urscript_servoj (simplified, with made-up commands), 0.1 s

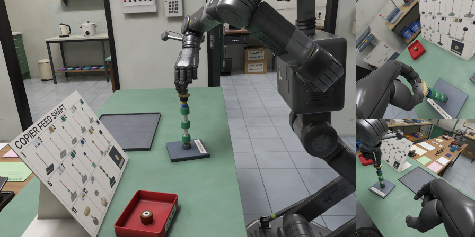R joints 138 71 -100 117 120 -67 35, 377 -195 337, -17 39 -91, 92 40 0, 26, tips 15 18 124, 15 75 125, 6 44 74, -10 40 66, -21 39 59. L joints 136 15 -119 97 108 -103 144, 451 127 242, 0 0 -100, -21 -98 0, 20, tips 16 -30 123, 24 -65 125, 6 -65 125, -10 -40 62, -21 -40 56. Torso joints 250. Base. Camera 364 1199 540, 10 -93 -35, -99 -8 -6
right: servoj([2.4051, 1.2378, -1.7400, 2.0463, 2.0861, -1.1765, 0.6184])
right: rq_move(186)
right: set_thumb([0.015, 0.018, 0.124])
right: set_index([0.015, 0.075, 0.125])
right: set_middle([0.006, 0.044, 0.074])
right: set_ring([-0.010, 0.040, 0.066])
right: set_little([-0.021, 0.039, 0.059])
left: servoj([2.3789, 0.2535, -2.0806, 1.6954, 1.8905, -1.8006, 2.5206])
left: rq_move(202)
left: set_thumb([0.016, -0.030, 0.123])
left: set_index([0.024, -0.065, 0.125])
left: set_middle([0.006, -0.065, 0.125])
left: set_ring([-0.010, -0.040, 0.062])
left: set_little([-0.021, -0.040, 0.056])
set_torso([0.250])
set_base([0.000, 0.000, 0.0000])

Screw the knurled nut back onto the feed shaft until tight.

right: servoj([2.4042, 1.2374, -1.7407, 2.0473, 2.0849, -1.1752, 0.6190])
right: rq_move(185)
right: set_thumb([0.016, 0.018, 0.124])
right: set_ring([-0.010, 0.040, 0.065])
right: set_little([-0.021, 0.040, 0.059])
left: servoj([2.4013, 0.3385, -2.0474, 1.8386, 1.7450, -1.6916, 2.3071])
left: rq_move(241)
left: set_thumb([0.016, -0.041, 0.120])
left: set_index([0.023, -0.057, 0.123])
left: set_middle([0.006, -0.058, 0.123])
left: set_ring([-0.010, -0.040, 0.059])
left: set_little([-0.021, -0.040, 0.054])
set_base([0.000, 0.000, -0.0001])
